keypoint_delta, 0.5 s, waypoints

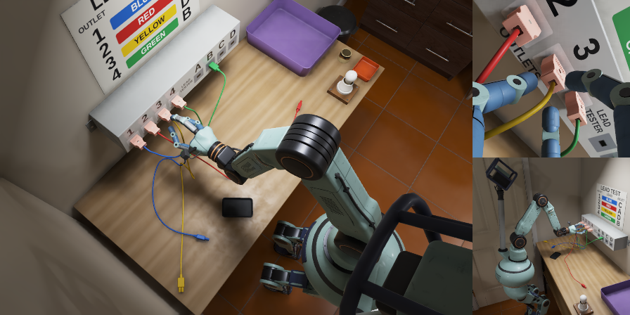R -145 938 511, -79 8 61, 50 -50 71, 33, tips 0 -23 146, 21 12 147, -24 13 147. Base. Camera 1978, 4 92 39, 100 -4 0

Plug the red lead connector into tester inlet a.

R546453476514530512523531518t500498500i502501500m502500500
